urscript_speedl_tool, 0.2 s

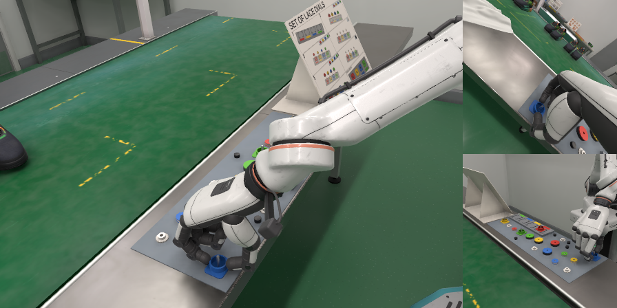R -57 549 483, 0 100 0, -94 0 33, 15, tips 24 39 155, 25 90 157, 9 61 104, -14 57 93, -30 56 84. Camera 551, -3 55 84, 100 6 0

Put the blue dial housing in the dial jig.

speedl(in_tool([0.000, 0.000, 0.000, 0.00, 0.00, 0.00]), a=5)
rq_move(236)
set_thumb([0.000, 0.011, -0.003])
set_index([0.000, -0.006, -0.001])
set_middle([0.000, 0.000, -0.017])
set_ring([0.000, 0.000, -0.008])
set_little([0.000, 0.003, -0.007])
